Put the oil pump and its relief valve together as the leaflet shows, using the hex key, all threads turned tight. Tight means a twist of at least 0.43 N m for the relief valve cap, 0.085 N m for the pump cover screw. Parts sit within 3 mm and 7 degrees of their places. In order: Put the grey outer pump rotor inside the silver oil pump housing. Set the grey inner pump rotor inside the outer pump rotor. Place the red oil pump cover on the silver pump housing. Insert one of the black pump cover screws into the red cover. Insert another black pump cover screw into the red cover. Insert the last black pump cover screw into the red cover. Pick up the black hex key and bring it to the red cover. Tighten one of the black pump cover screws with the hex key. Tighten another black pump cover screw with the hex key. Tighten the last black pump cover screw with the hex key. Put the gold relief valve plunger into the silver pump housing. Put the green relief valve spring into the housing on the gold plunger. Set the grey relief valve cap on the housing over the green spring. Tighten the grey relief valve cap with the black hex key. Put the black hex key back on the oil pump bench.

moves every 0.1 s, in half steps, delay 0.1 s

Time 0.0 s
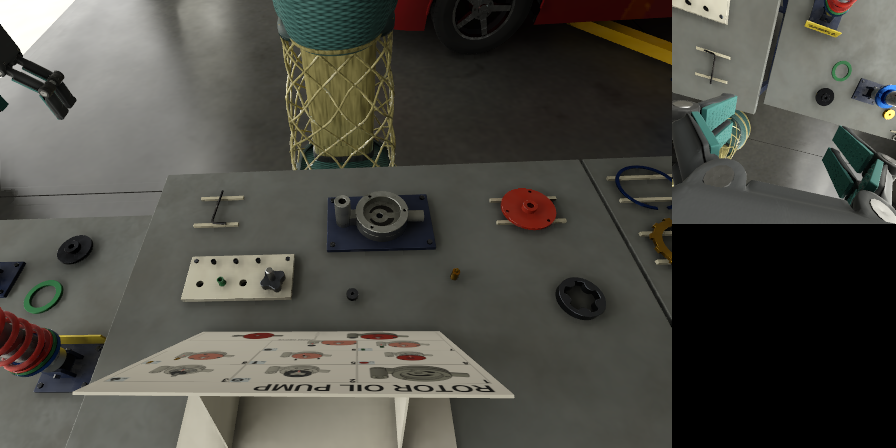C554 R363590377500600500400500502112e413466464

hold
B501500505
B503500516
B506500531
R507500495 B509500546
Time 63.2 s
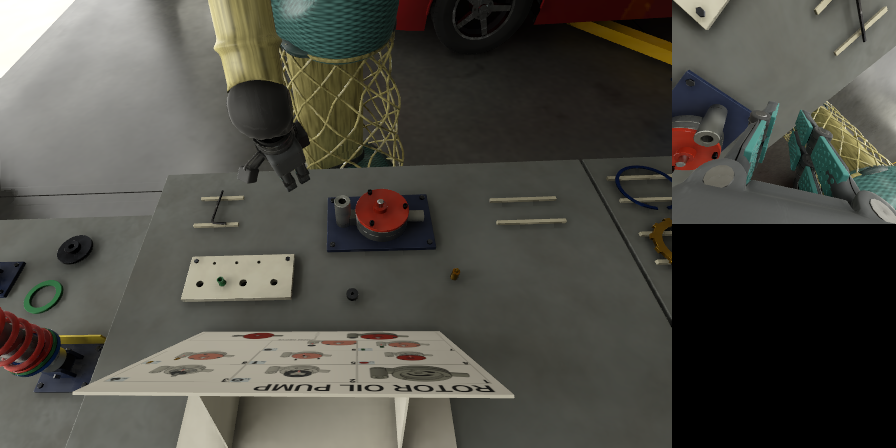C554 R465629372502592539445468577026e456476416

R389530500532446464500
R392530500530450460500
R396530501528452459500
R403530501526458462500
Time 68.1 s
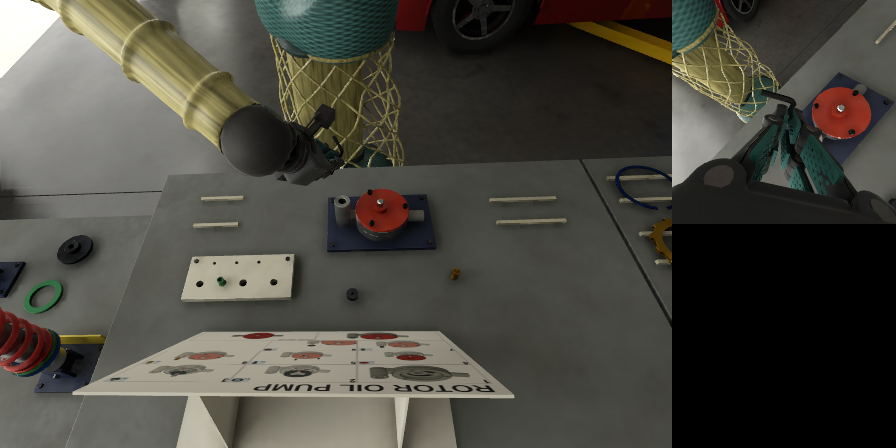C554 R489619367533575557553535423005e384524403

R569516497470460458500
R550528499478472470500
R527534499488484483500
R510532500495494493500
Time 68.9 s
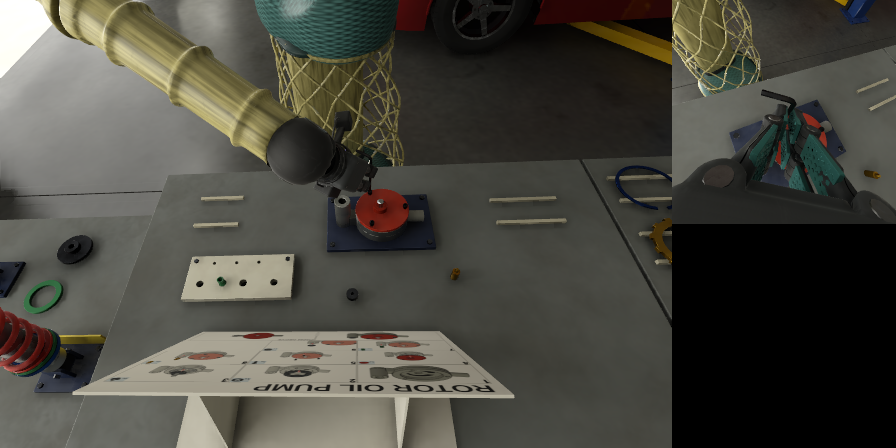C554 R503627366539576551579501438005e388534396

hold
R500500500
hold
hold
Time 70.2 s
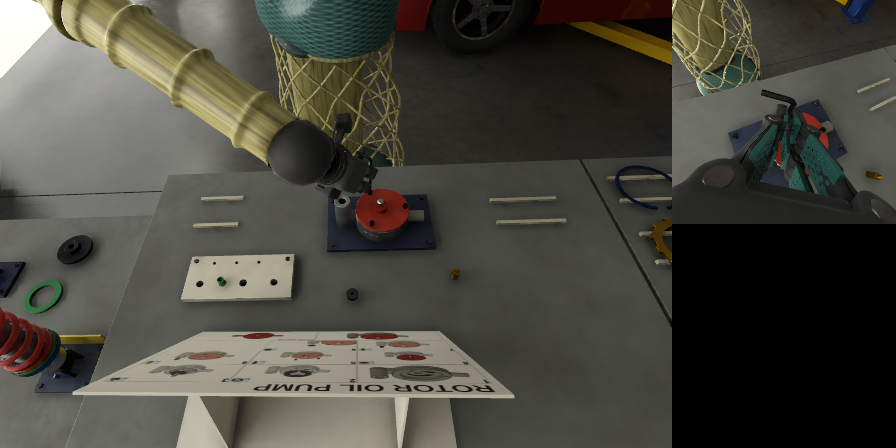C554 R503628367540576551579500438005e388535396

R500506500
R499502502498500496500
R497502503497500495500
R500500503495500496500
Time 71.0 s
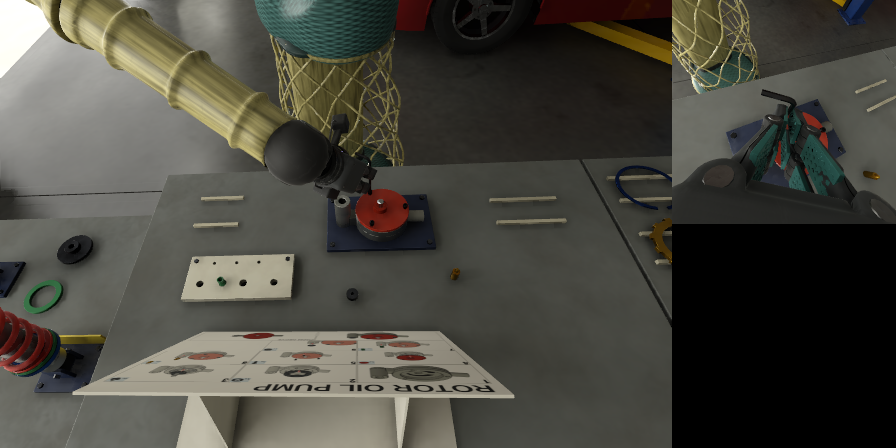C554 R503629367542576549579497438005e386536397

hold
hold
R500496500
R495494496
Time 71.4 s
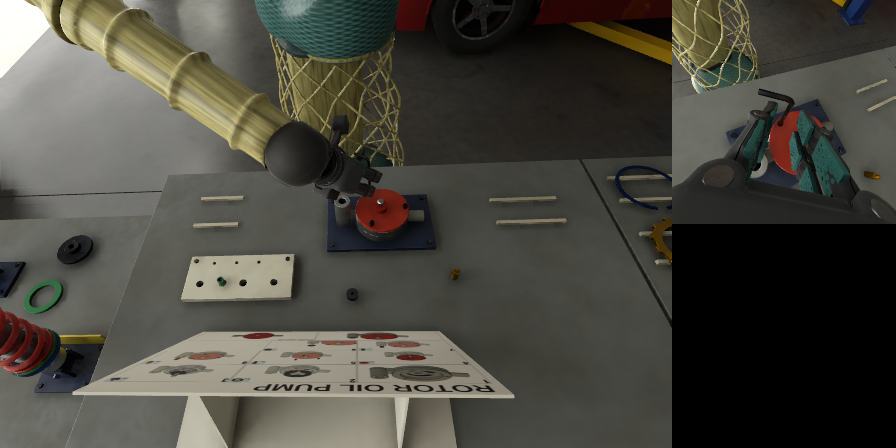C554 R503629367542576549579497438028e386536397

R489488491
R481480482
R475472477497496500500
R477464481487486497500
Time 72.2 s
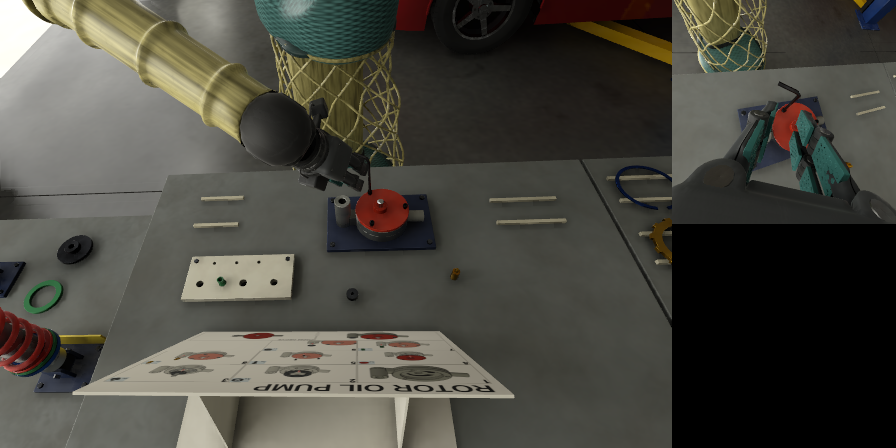C554 R497618362537583542589483457028e381532401

R507462513451436494500
R511474522454434499500
R514488527458436502500
R517496529459434506500
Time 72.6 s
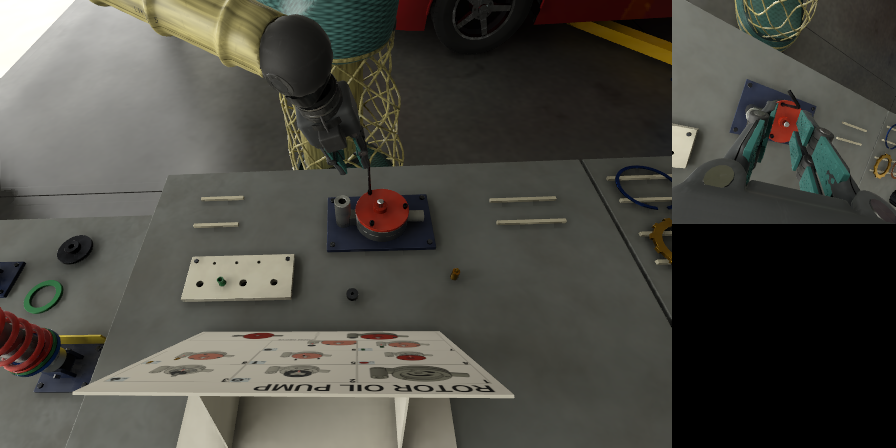C554 R498610365525594524595472512028e380526404

R517500529462432508500e521478496
R517502529466436511500e522480495
R516506528470442512500e522480495
R512506520478456508500
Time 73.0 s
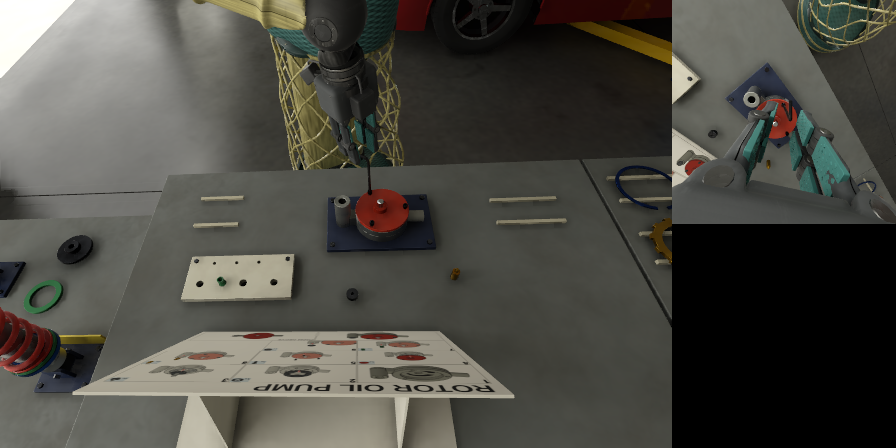C554 R501611372512599505577487563028e384521404

R508508512488474506500
R503508505495488503500
R500506503
hold
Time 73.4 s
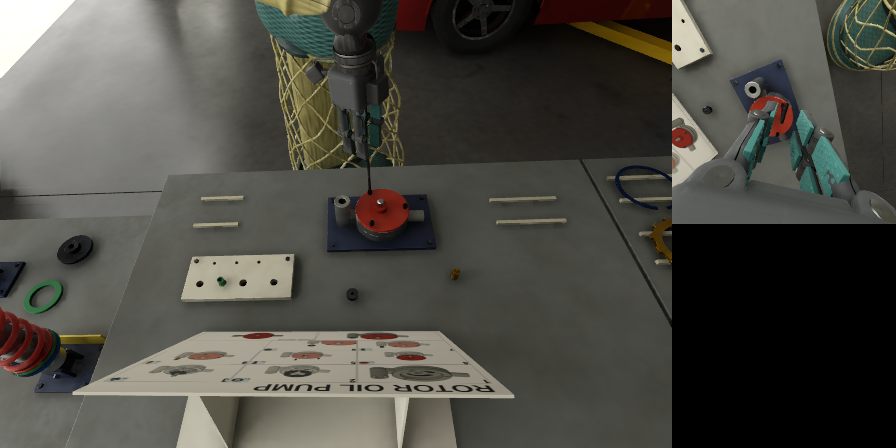C554 R503612375507600496560499580028e387519403

R502500501
hold
hold
R501506498502498501490
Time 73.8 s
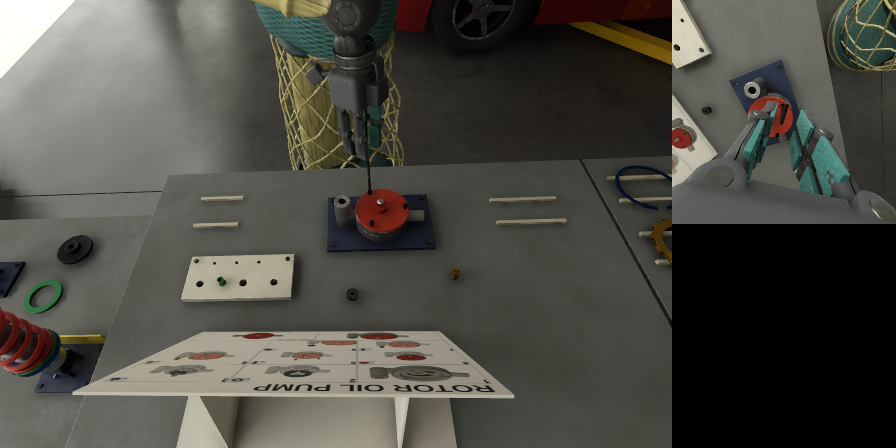C554 R503613375507600496560499580028e387519403

R501512498
R503520497502498501500
R504526498502496501500
R504528498
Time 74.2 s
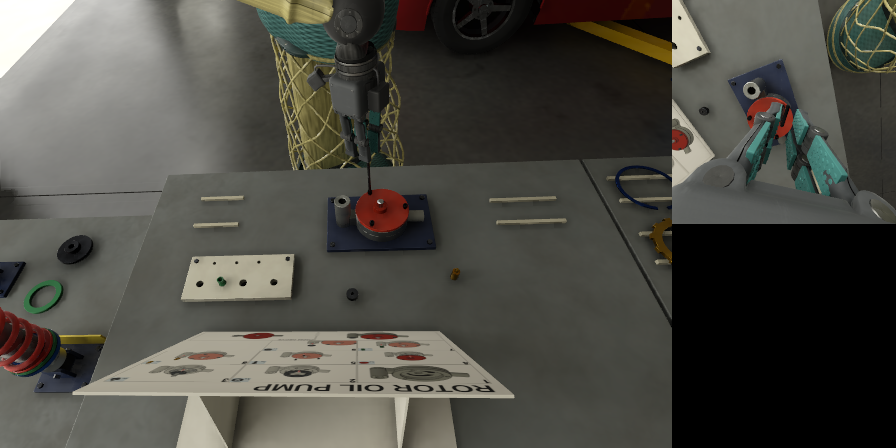C554 R503615374506600497559499581018e389520402

R501526498
R500518500
R500508500
R502502501
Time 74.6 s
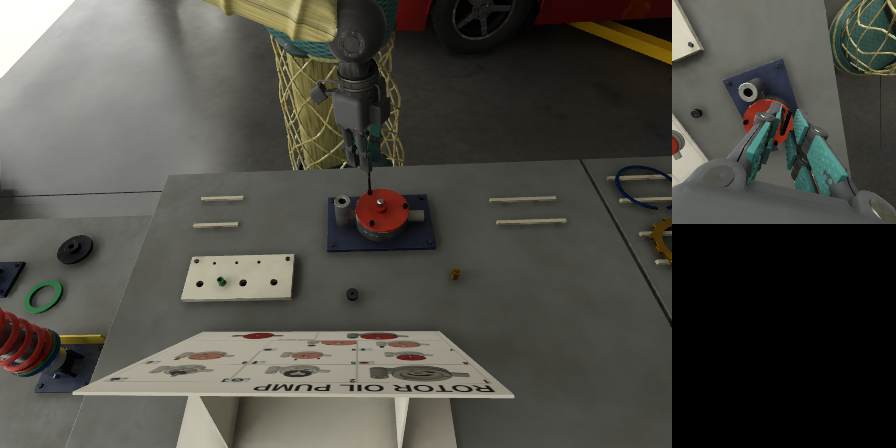C554 R504621374506600498558498581018e391521400

hold
hold
hold
R500498500500500500482
hold
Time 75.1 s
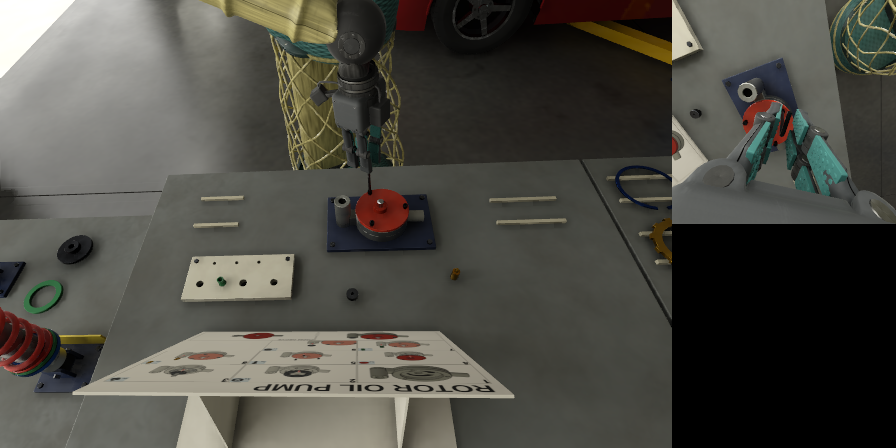C554 R504621374506600497558498581018e391521400

hold
R502500501
hold
hold
R503500500502500501500
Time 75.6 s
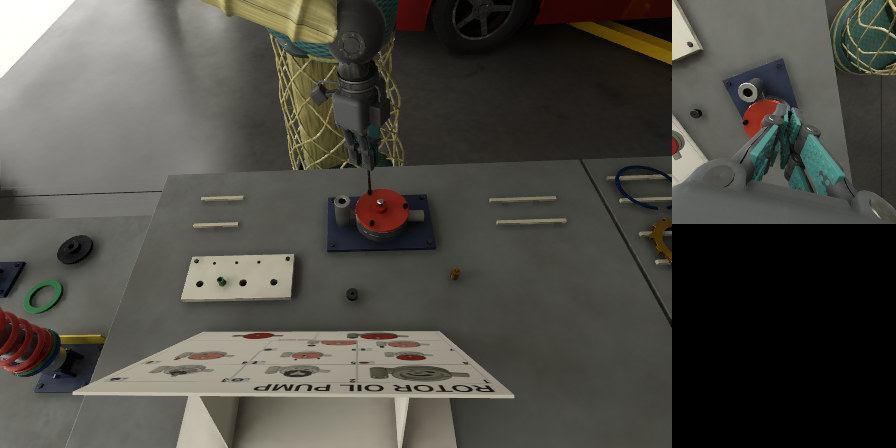C554 R504621374506600497558499581004e391521400

R506500499503500505500
R508500499505514507500e523496490
R510502500505540507500
R509502502503566505500
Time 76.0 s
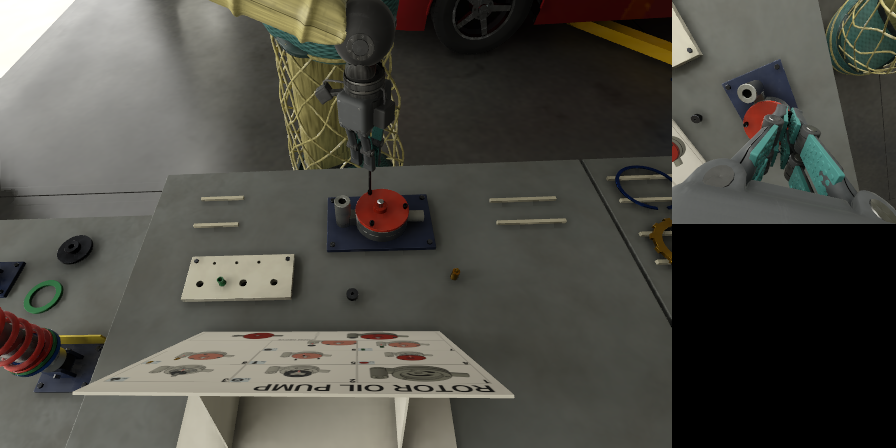C554 R505621374503600500562499579004e394520399

R509502505502586501500e521478499
R508502506500596500500e516480503
R507502503500602500500e520476504
R509502502503604500500e525472505
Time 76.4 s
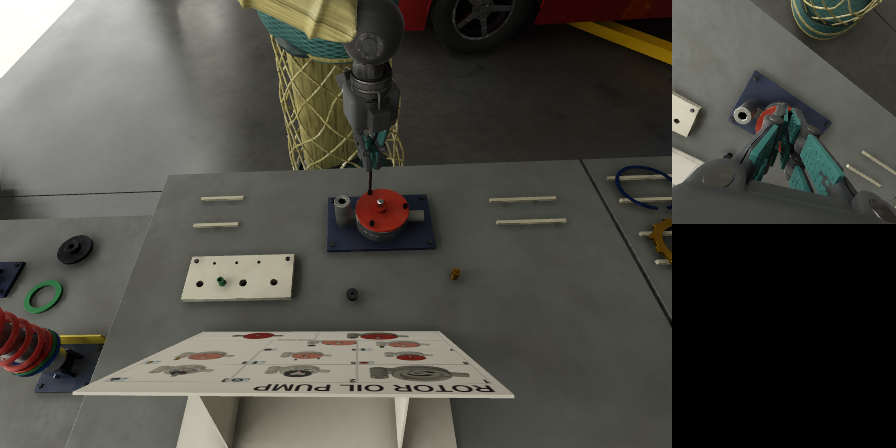C554 R506621374500600500596500529004e399515399

R510502500503604500500e527470504
R511502499500602500500e529470506
R510502498500602500500e529470506
R508502496500602500500e529468508
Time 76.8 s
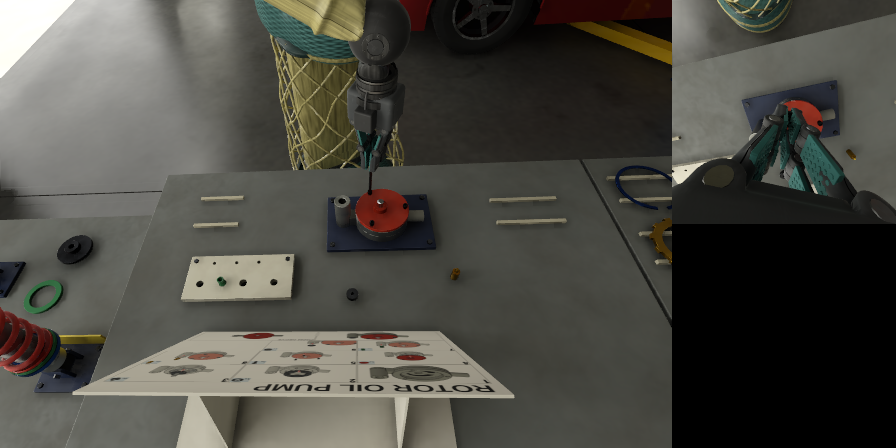C554 R508621374500600501587500452004e405508400

R508502493500604500500e531466510
R506502492500606500500e532464511
R503502490500608500500e533460514
R500502490498608499500e536458516
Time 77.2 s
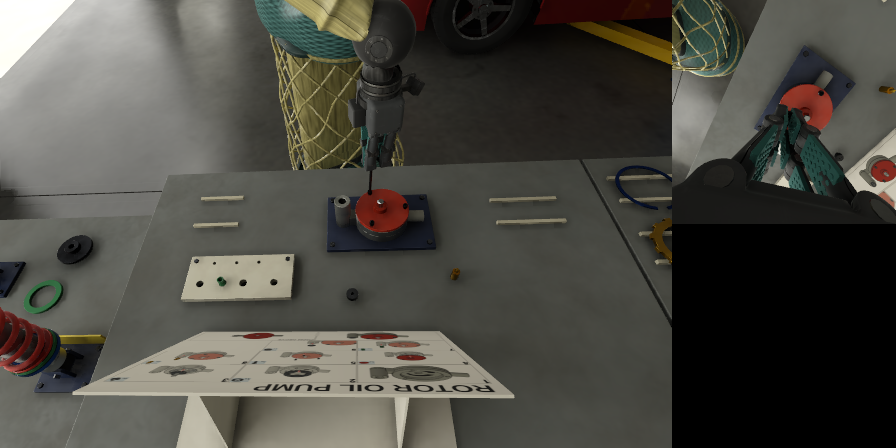C554 R510621372500600501516501401004e412500402

R499502492498608499500e540456520
R498502490500612500500
R496502492500612503500e551454523
R492502494500612503500e554454526
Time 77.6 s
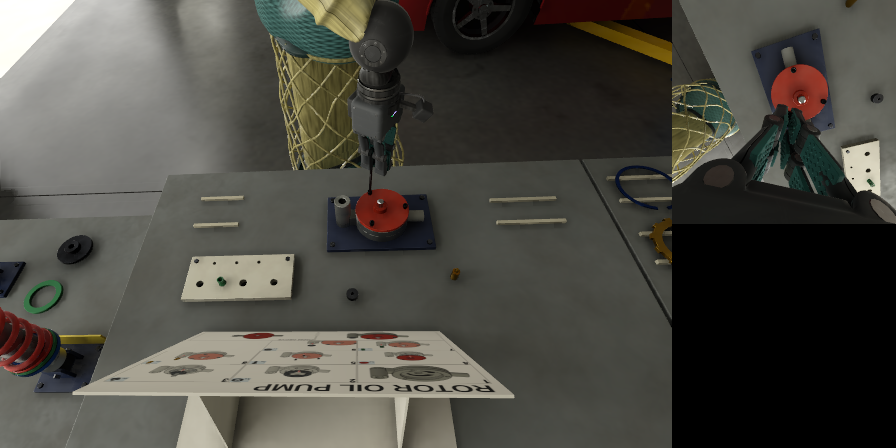C554 R509621370501600501436501423004e421490406

R491502495499612502500e557450531
R488502498499614502500
R490502500500614500500
R490502502502612501500e573454536
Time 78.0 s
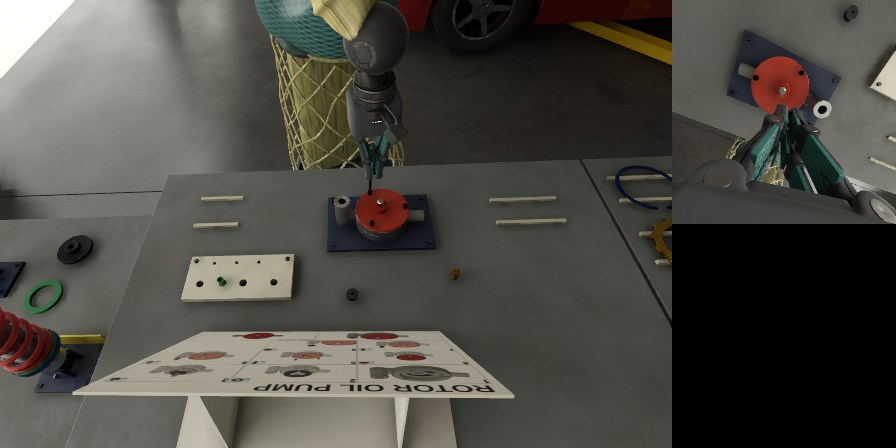C554 R507621369501600501401501488004e433480413

R491502505500612503500e578458537
R494502508499612502500e581462540
R495502509499604502500e579468539
R497502507500580503500
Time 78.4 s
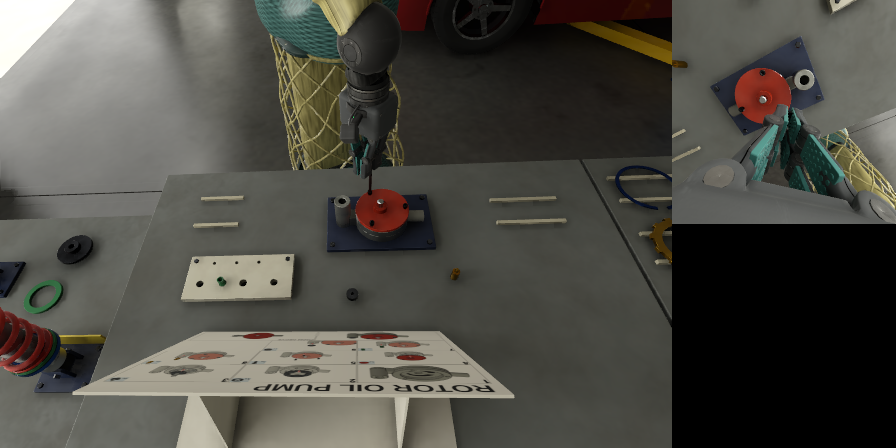C554 R505621370501600500434500575004e449471422

R499502504502552501500
R500502503500524500500
hold
R503502500
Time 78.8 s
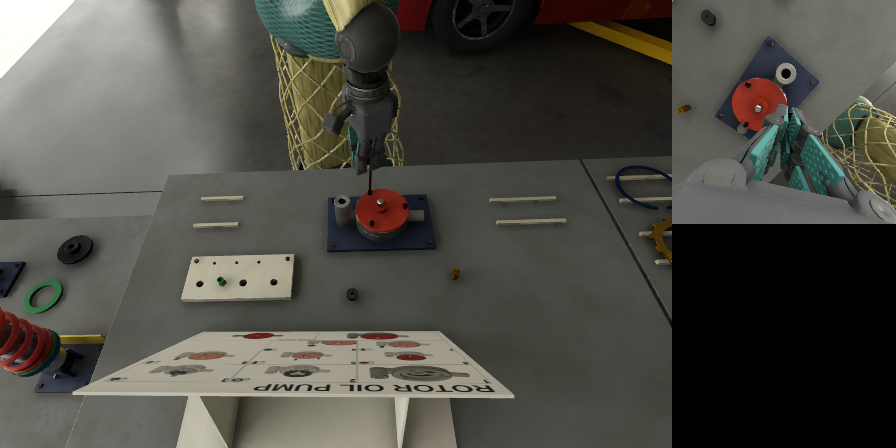C554 R504621371501600500463500593004e458467426

R501502498
R500500500500496500500
R500496500500490500500
R501494498500474500500
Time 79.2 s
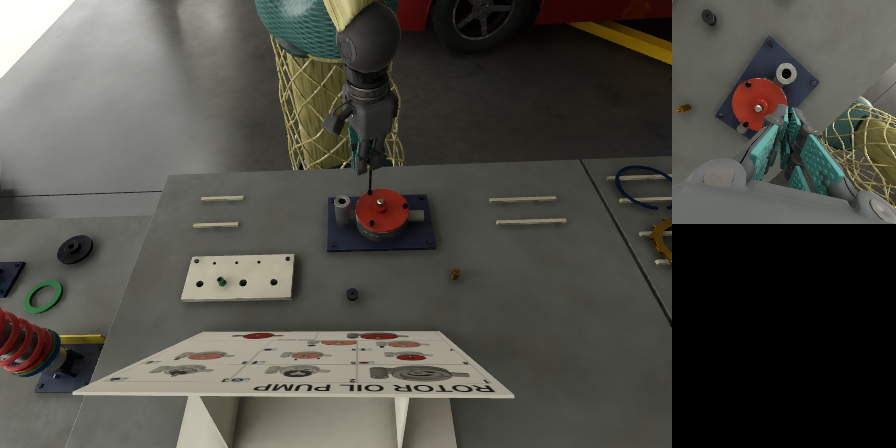C554 R505621370501600501461500592004e459467426

R503492497500450500500e459510484
R504492495500426500500e439518474
R506496492500404500500e428528465
R509498495500392500500e422538460
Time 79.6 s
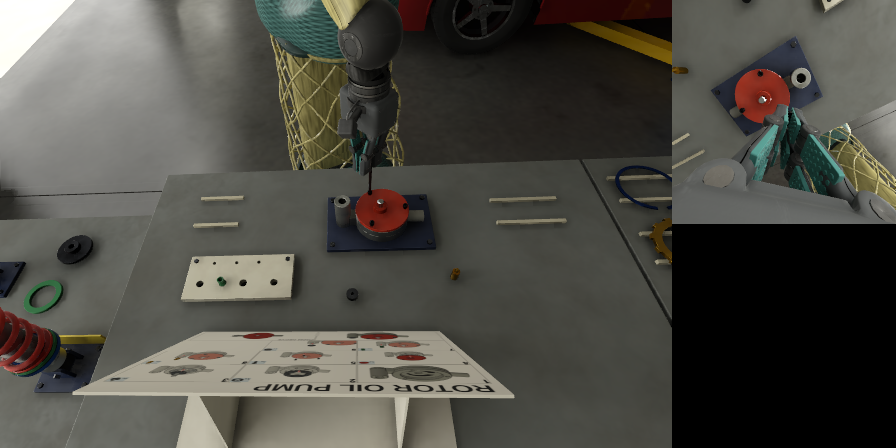C554 R505619370500600501425500566004e450469423

R511500496500388500500e420544458
R510500500500386500500e426548461
R510500503501386498500e432550463
R510500503501388498500e438552465
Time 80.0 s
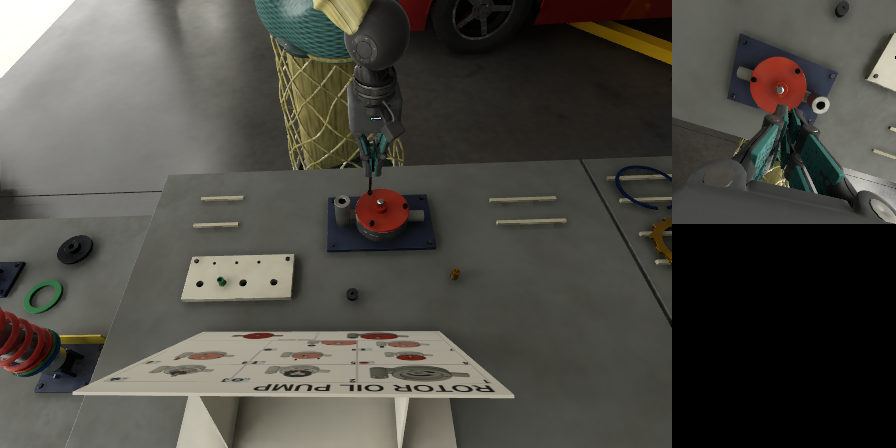C554 R507619369500600501401500485004e434478414

R510500503500388500500e442552466
R509500508500386500500e447552470
R508500509500386500500e452550474
R504500511500388500500e455548476
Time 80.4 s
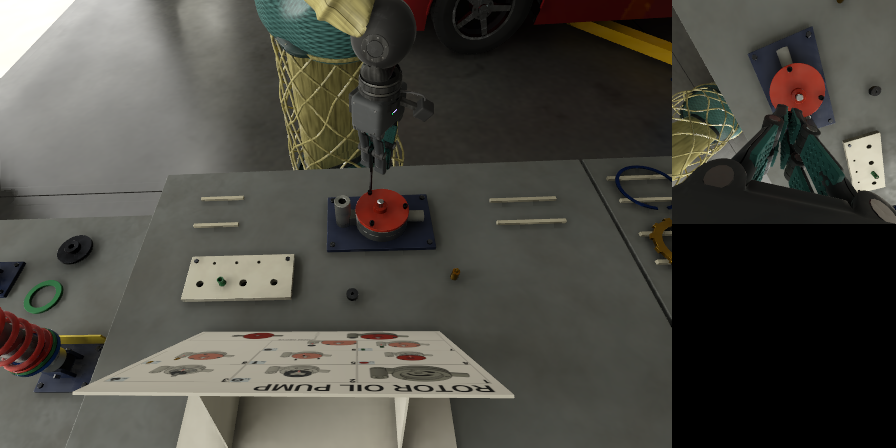C554 R509620370500600501448501415004e421490407

R501500511501390498500e458544482
R501500511501392498500e461542484
R500500510500392500500e464542484
R498500509500392500500e467538486
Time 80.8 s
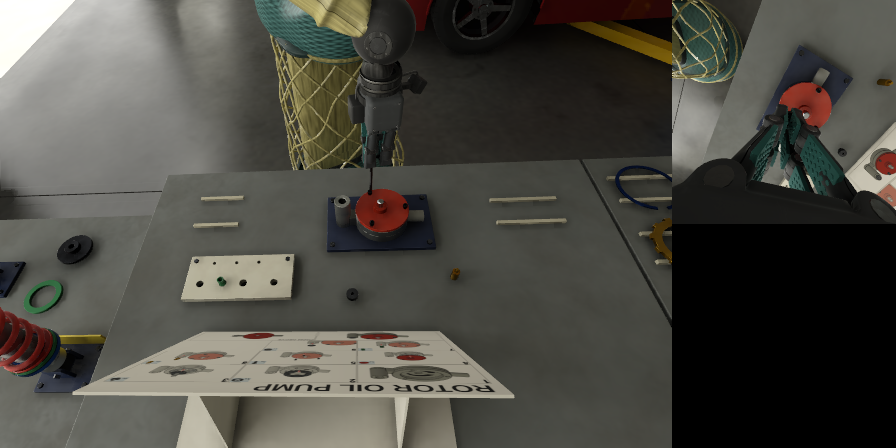C554 R510619372500600501529501404004e411500403

R495500509500394500500e468538489
R494500508501396498500e468536492
R492500507501398498500e469534493
R492500504500398500500e472534493
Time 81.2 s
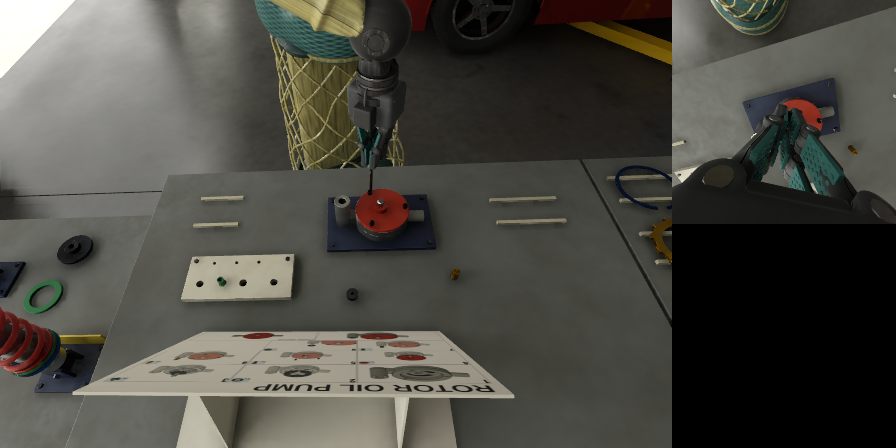C554 R508620374500600501589500455004e404508400

R492500501500396500500e474532494
R492500501500398500500
R491500498500400500500e478528495
R493500497500400500500e479532494
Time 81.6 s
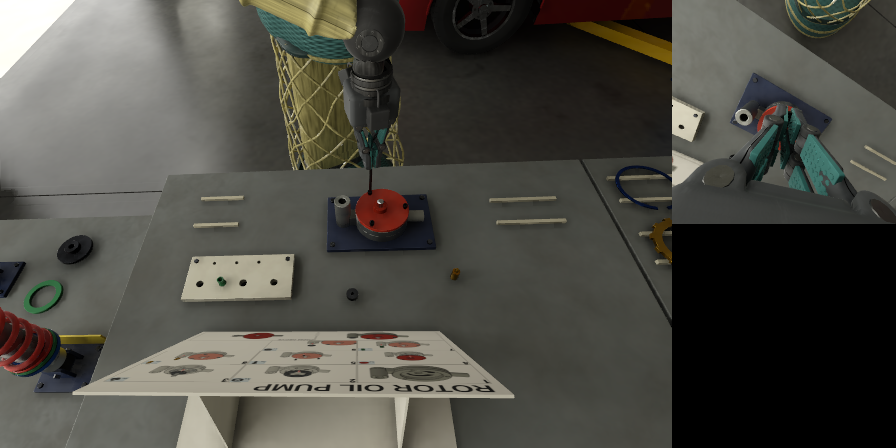C554 R506619374500600501595499532004e399515399

R494500495500406500500e485524496
R497500495500422500500e490518497
R500500497500446500500
R501498498500474500500
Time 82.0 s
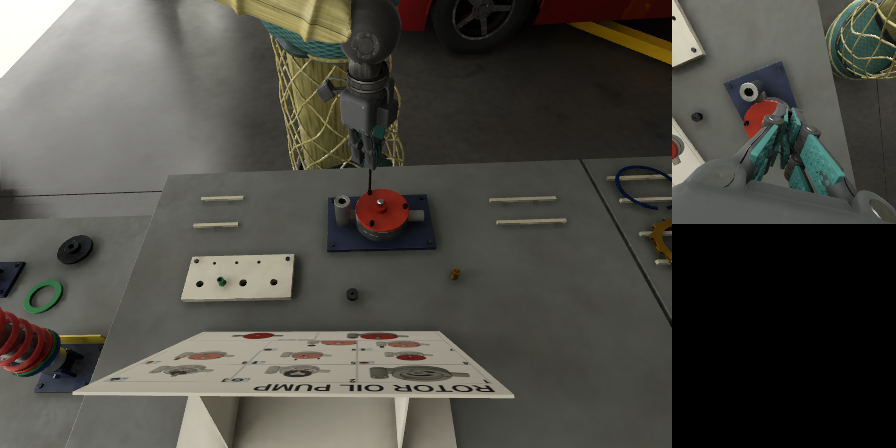C554 R505620373500600501556499583004e395520398

hold
R500500503
hold
hold
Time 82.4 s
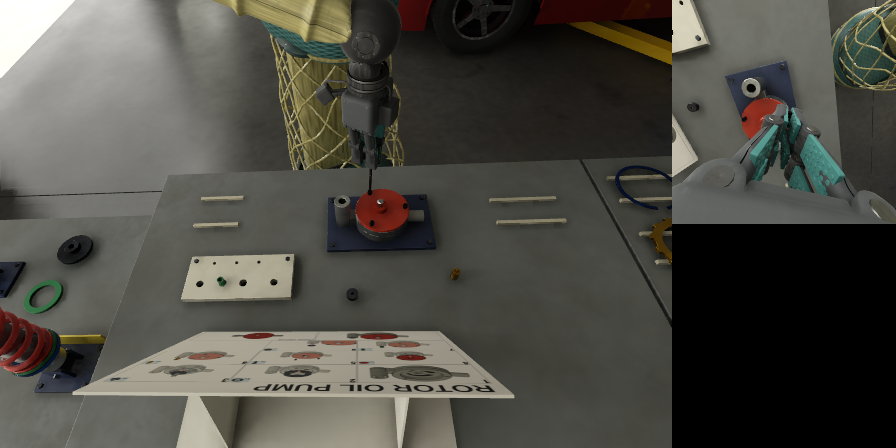C554 R505620373500600501550499586004e395521398

R500500500
R500502500500502500500
R502504501
R502504501500504500500
R502506501
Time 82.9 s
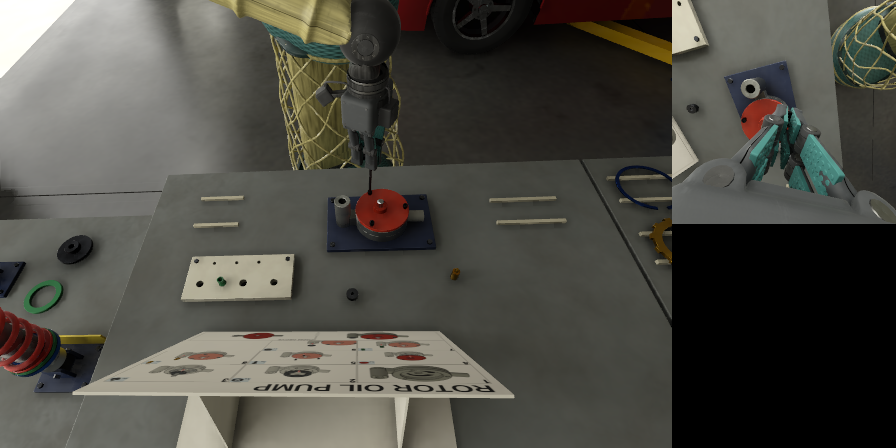C554 R505620373500600501552499586004e395521398

R502506501500504500500
R502504501500520500500
R502502504500544500500e503496500
R505502507500572500500
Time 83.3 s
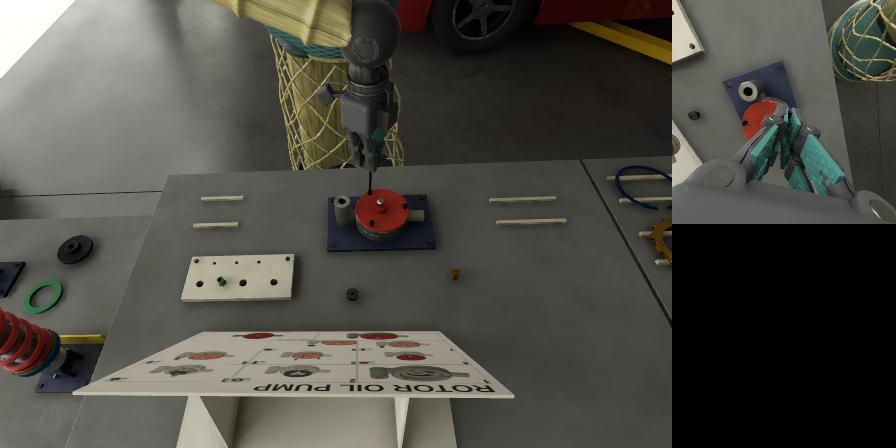C554 R505621373500600501558499582004e396521398

R508502506500592500500
R509502505502600501500e520476504
R510502503502602501500e519480502
R509502502500602500500e520476504
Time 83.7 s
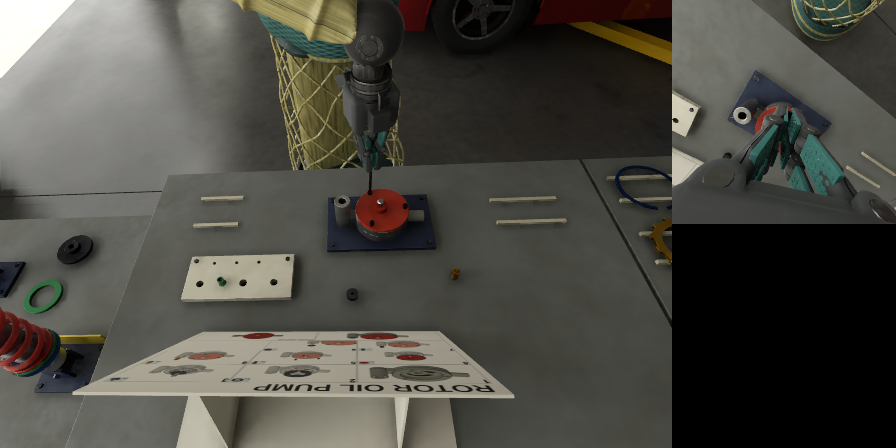C554 R506621374500600501598500521004e399516398

R510502500500602500500e523470503
R510502498500600500500e525470505
R510502498500602500500e528468507
R508502496500602500500e528468507
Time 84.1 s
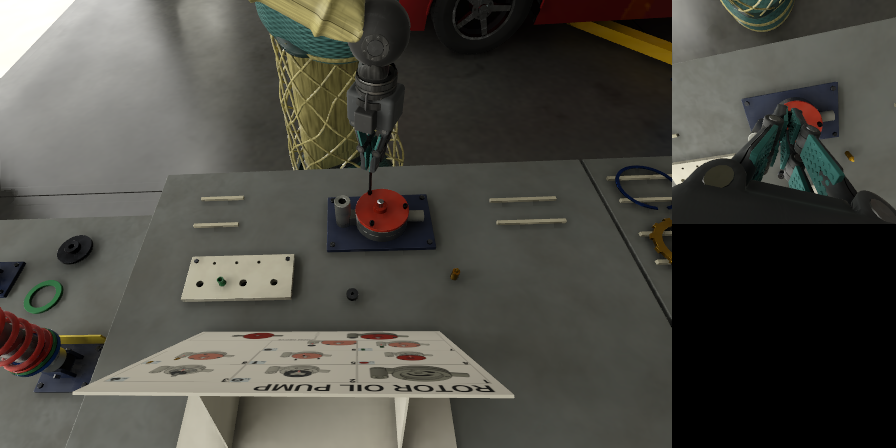C554 R508621374500600501584501445004e404510399

R508502493500604500500e531468507
R506502492500608500500e531466510
R505502491500608500500e531464512
R502502491500606500500e531462515
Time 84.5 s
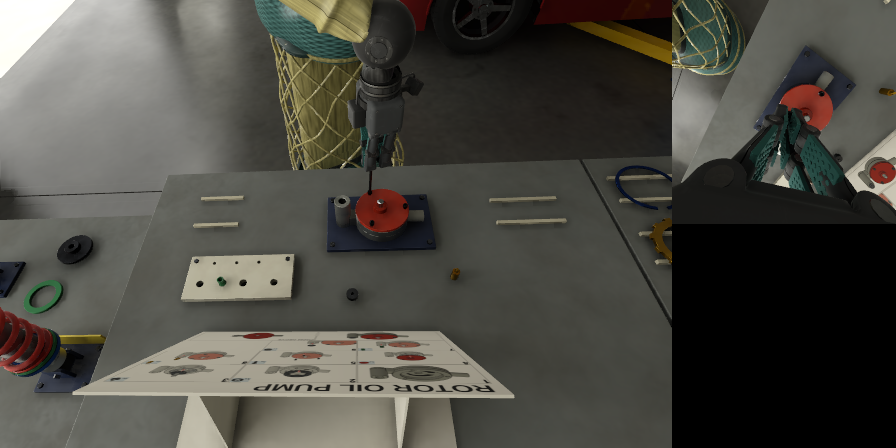C554 R509621372500600501518501402004e411502401

R499502492500606500500e536460516
R498502490498606499500
R496502492499608502500e542454521
R495502493499606502500e544456522
